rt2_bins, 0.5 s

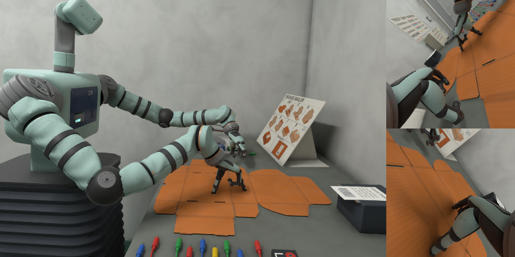R 594 -80 10, 0 0 -100, 97 26 0, 62, tips 12 -12 103, 12 90 104, 5 37 63. L 641 148 38, 9 -15 -98, -49 85 -17, 28, tips 13 -11 91, 13 -66 91, 6 -37 62. Base. Camera 540 -848 368, -8 98 -20, 100 8 0

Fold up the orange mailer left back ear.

0 128 128 128 128 128 128 105 129 130 129 128 128 128 128 128 128 128 128 125 128 128 128 189 129 126 128 129 129 128 127 128 128 128 128 128
